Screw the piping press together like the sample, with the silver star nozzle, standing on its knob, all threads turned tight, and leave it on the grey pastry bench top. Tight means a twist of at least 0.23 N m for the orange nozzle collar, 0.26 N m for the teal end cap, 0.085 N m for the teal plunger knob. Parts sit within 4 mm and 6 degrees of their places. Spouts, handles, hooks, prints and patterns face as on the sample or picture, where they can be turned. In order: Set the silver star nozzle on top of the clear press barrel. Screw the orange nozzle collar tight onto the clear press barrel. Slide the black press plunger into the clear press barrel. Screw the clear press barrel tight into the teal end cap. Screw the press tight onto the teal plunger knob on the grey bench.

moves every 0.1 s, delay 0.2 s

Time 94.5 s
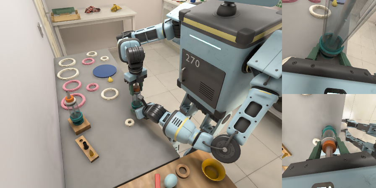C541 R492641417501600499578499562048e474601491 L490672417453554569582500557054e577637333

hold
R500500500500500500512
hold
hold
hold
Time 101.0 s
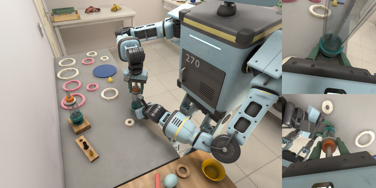C541 R492642416501600501404501528048e473595490 L490672417453554569582500557054e577638333

R500503500500554500500
R500503500500554500500
R500503500500554500500e501504502
R500502500500554500500
R500502500500554500500
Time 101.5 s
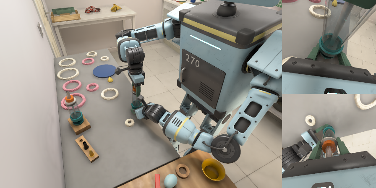C541 R492642417502600500472500596048e473598491 L490672417453554569582500557054e577638333

R500501500500554500500
R500501500500552500500
R500500500500544500500
R500500500500533500500
R500500500500518500500
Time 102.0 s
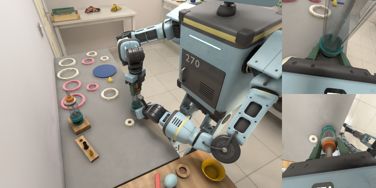C541 R492642417502600500564499577048e474601491 L490672417453554569582500557054e577638333

R500500500500507500500
hold
hold
R500500500500499500512
hold
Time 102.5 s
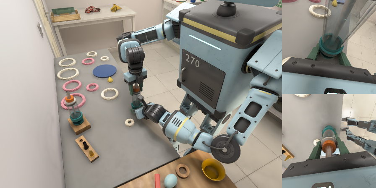C541 R492642417502600499580499560048e475603491 L490672417453555569582500557054e577638333

hold
hold
R500500500500498500500
R500500500500488500500
R500500500500475500500
R500500500500462500500
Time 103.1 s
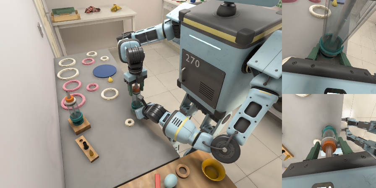C541 R492642417502600499579499561060e475602491 L490672417453554569582500557054e577638333

R500500500500452500500
R500500500500447500500e497491501
R500500500500446500500
R500500500500446500500
R500501500500446500500
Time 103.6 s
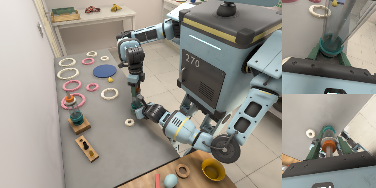C541 R492642417502600500518500598060e474600491 L490672417453554569582500557054e577638333

R500500500500446500500
R500500500500446499500
R500500500500446499500
R500500500500446500500
R500500500500446500500
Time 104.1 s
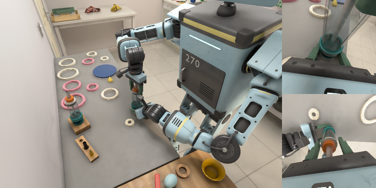C541 R492642417502600501427500568060e473597490 L490672417453554569582500557054e577638333

R500500500500446500500e498492500
R500500500500446500500
R500500500500446500500
R500500500500446500500
R500500500500446500500
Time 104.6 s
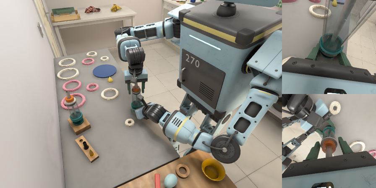C541 R492642416500600502403501475060e472593490 L490672417453554569582500557054e577638333

R500500500500446499500
R500500500500446499500
R500500500500447500500
R500500500500446500500e499492502
R500500500500446500500
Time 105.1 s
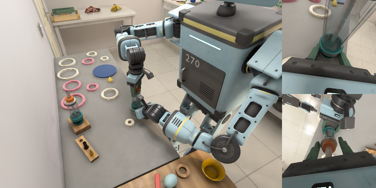C541 R492642416500600501470501405060e472592491 L490672417453554569582500557054e577638333

R500500500500446500500
R501500500500446500500
R500500500500446500500
R500500500500446500500
R500500500500448500500
